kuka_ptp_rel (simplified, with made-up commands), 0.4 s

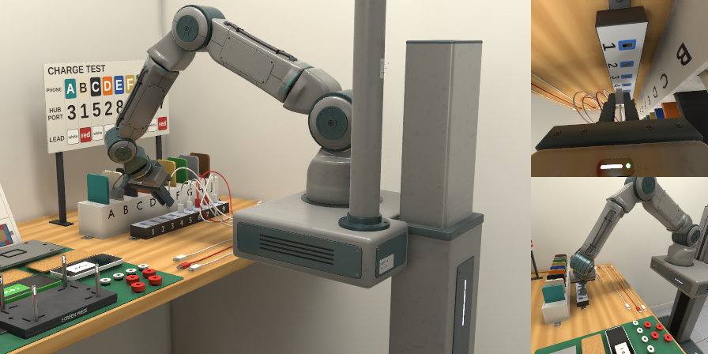R joints -9 57 1 89 -55 56 -42, 624 -56 81, 3 -67 -74, 100 4 0, 15. Torso joints 587. Base. Camera -658 1197 503, 59 -78 -20, -79 -61 0

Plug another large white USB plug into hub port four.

PTP_REL {A1 -0.03, A2 0.28, A3 -0.07, A4 -0.10, A5 -0.06, A6 -0.11, A7 0.12}
GRIP(0.0)
